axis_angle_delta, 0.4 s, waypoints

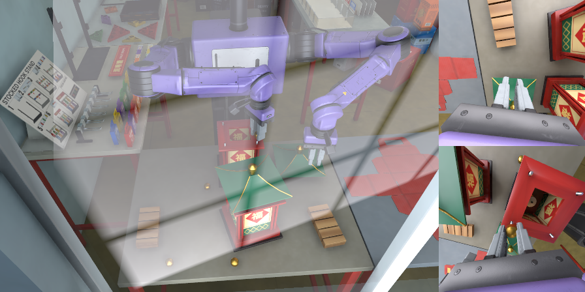R 361 41 236, 0 0 -100, -86 -51 0, 23. L 445 219 182, 0 0 -100, -18 -98 0, 16. Base. Camera 1175 -92 971, -72 0 -69, 4 100 -4

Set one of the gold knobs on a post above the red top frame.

right position: 0.1 0.1 -2.2; rotation: -0.75 -0.66 -0.04 0.5; gripper: 0.0
left position: 0.0 0.0 0.0
base: 0.0 0.0 0.0
